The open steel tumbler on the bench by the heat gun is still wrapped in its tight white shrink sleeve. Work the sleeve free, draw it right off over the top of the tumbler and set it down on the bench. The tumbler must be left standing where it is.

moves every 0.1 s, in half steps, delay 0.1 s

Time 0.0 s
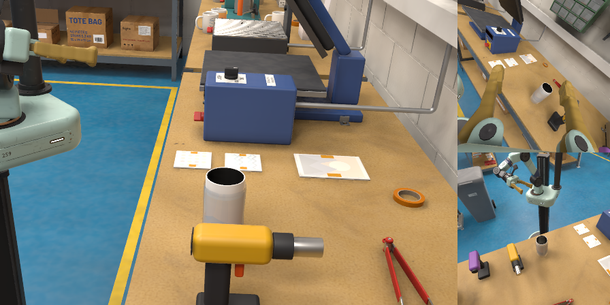C525 R442560466577527558563480425100e389529480

hold
R511508500497502503500
R527520498493508507500
R549536498489514514500
R572550498483520520500
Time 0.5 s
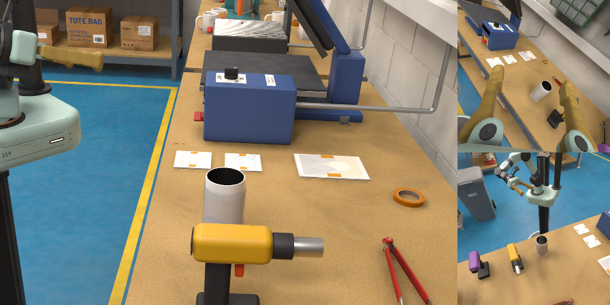C525 R447565466578533552560479423100e390528482

R583556498478522523500
R586556498476524524500
R585556496478526526500
R583556495479526524500
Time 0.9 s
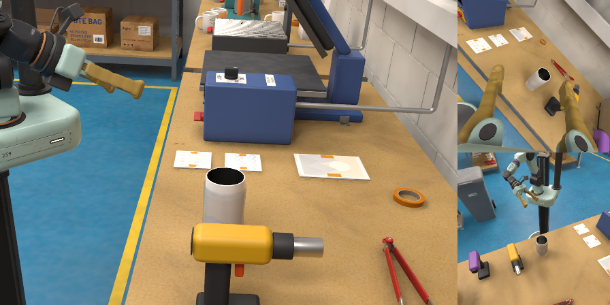C525 R465577466577554533551477417100e395527487

R585562494478524523500
R586568492476526524500
R583570492478524523500
R578570492480522520500
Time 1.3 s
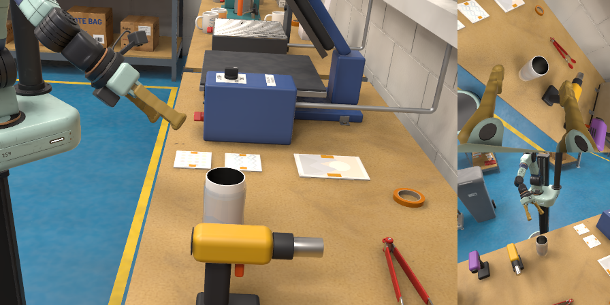C525 R483591464570571511542472414100e404530487

R559558494485518516500
R540538497489512509500
R520518497493506504500
R507506499
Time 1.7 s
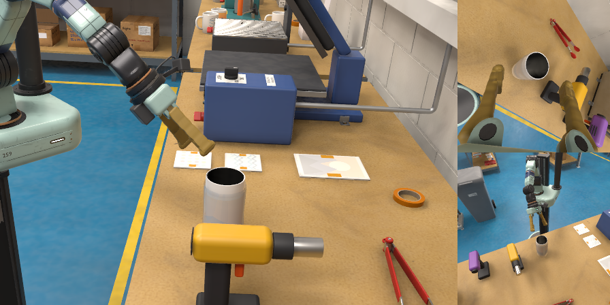C525 R493600464564577499537468413100e413534486

hold
hold
R510516498
R523532497
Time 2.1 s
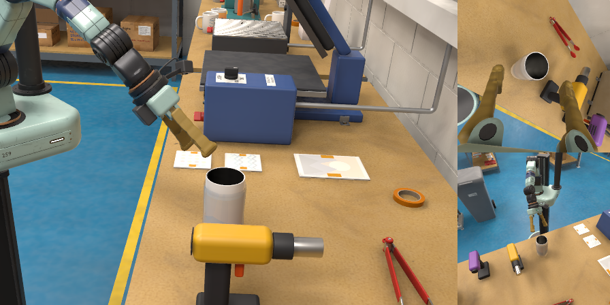C525 R493601464564577498536467413100e414535486

R534548494
R540556494
R541558495
R537554497
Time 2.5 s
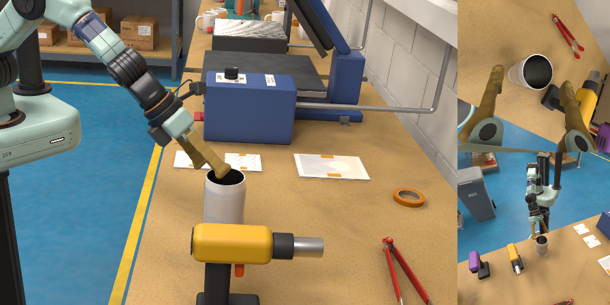C525 R501612463564577498537468413100e423543483

R531544497
R525534497
R517522497
R507510499
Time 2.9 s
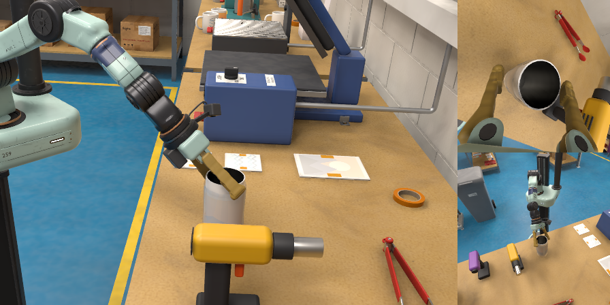C525 R507620462564577498537468413100e428550482

R501502499
hold
hold
R500500500500502500482
hold
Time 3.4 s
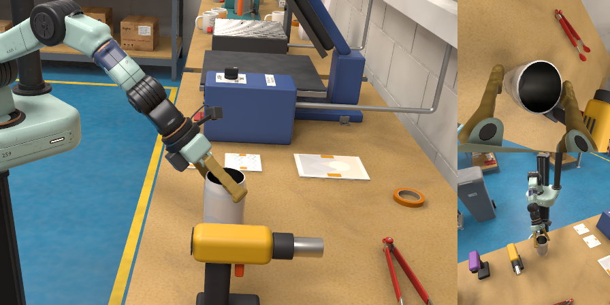C525 R507621462564577498536467413100e428550481

hold
hold
hold
hold
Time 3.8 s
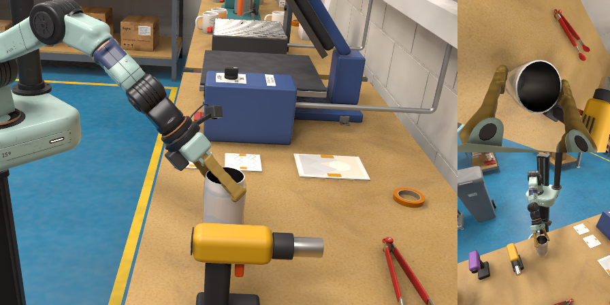C525 R507620462564577498536467412089e428550482

R501502499
R500494500
R500484500499500499500
R499476501
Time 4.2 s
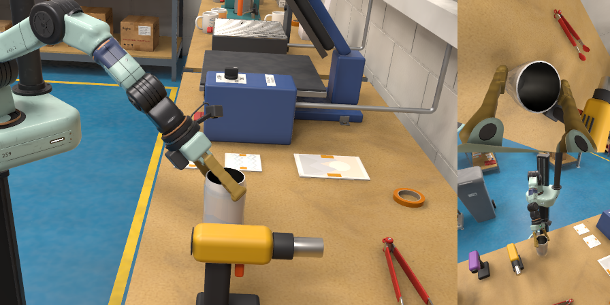C525 R507619462564576498536467413089e428549482

R499476501
R500486500
hold
hold
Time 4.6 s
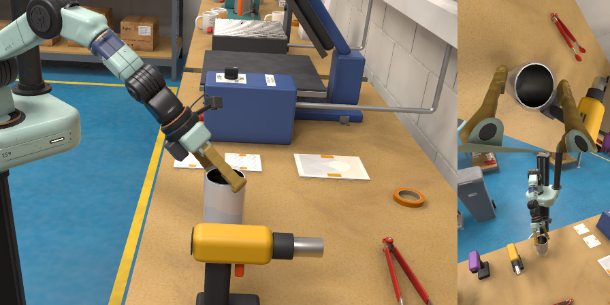C525 R507616462565576497536467413089e427548482

R500500500
hold
R499486501
R500466500
R500444500
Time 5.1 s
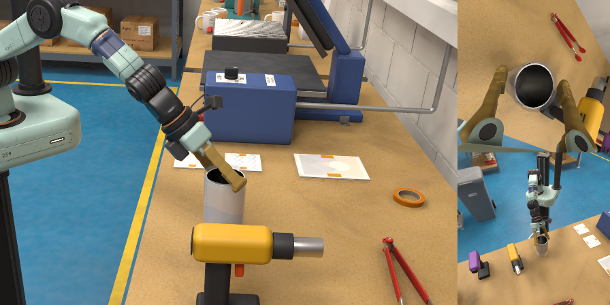C525 R507614462565576497536467413089e426547483

R500430500
R500420500
R500416500
R500416500
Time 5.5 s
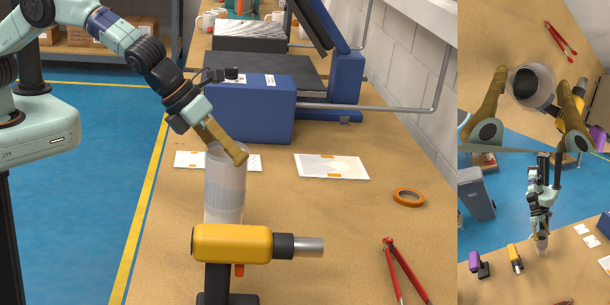C525 R507598462565576497536467413089e423542484

R500418500
R500422511500496500500
R500428534500492500500
R502444558500486500500
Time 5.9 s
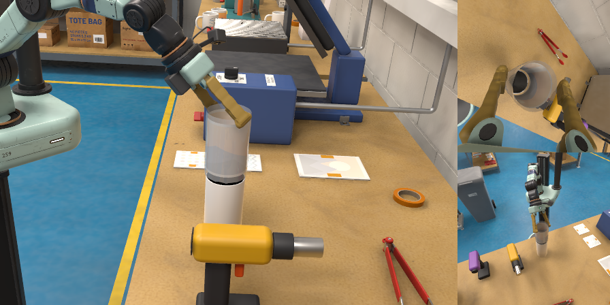C525 R507581464564576498537467413089e422541486

R501466579500482500500
R501486591500478500500
R499500595501478499500
R499516589501478499500
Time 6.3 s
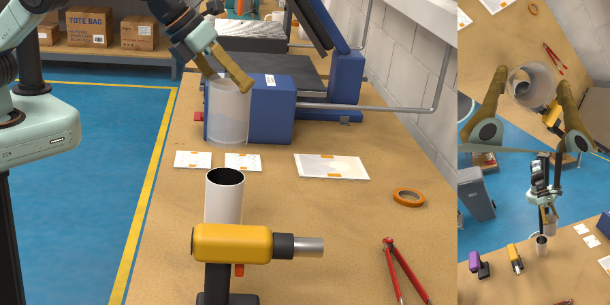C525 R507575481564576506548466419089e420537492

R499534583501480499500
R499554566501484501500
R499576541501488501500
R499594518
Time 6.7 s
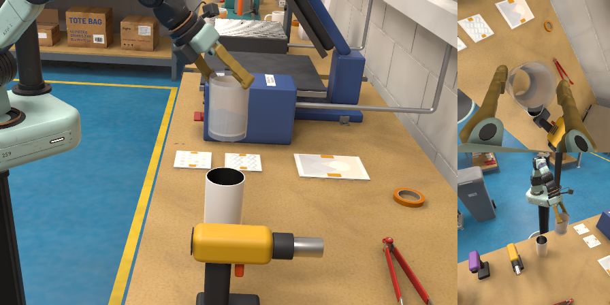C525 R507583497563576514558466426089e419536496

R499602504
R499602499
R499600499
R499592499
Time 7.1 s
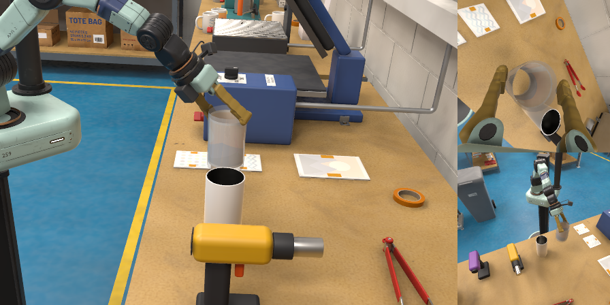C525 R507605498563576516559467426089e424540495

R499580499
R499570499
R499560499
R497548500
